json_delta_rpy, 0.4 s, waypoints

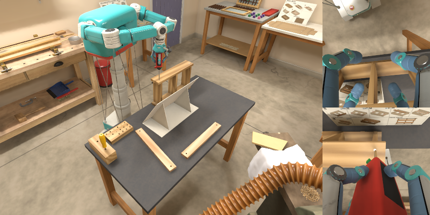R 513 -134 391, -2 1 -100, -87 -50 1, 35, tips 0 -22 122, 23 0 122, 0 26 122, -26 0 122. L 382 116 280, -1 -1 -100, -38 92 -1, 56, tips 0 35 123, 34 0 123, 0 -35 123, -35 0 123. Base. Camera 1122 -1200 1033, -37 67 -65, 87 49 1

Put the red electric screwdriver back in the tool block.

{"right": {"position": {"x": -32.5, "y": -158.6, "z": 18.5}, "rotation": {"roll": -0.1, "pitch": 0.0, "yaw": 14.9}, "grip": 0.15, "thumb": {"thumb_x": 0.0, "thumb_y": 33.5, "thumb_z": -23.5}, "index": {"index_x": -42.0, "index_y": 1.0, "index_z": -35.1}, "middle": {"middle_x": 0.0, "middle_y": -45.3, "middle_z": -35.6}, "ring": {"ring_x": 45.0, "ring_y": 1.0, "ring_z": -36.0}}, "left": {"position": {"x": -1.1, "y": -0.3, "z": 0.6}, "rotation": {"roll": 0.0, "pitch": -0.1, "yaw": 0.0}, "thumb": {"thumb_x": 0.0, "thumb_y": 0.1, "thumb_z": -0.5}, "index": {"index_x": 0.3, "index_y": 0.0, "index_z": 0.1}, "middle": {"middle_x": 0.0, "middle_y": -0.2, "middle_z": 0.3}, "ring": {"ring_x": -0.3, "ring_y": 0.0, "ring_z": 0.1}}}
